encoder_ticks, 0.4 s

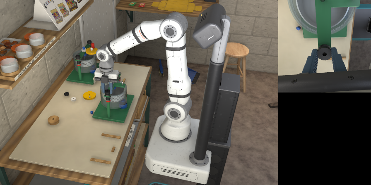R joints 7 2 125 0 53 77, 430 -48 204, 1 0 -100, -100 -10 0, 27. Torso joints 530. Base. Camera -54 1167 1166, 20 -78 -60, -97 -26 1
2131,2072,3467,2046,2650,2926,27,530,0,0,2048

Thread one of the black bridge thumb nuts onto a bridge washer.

2132,2074,3467,2052,2647,3571,23,530,0,0,2048
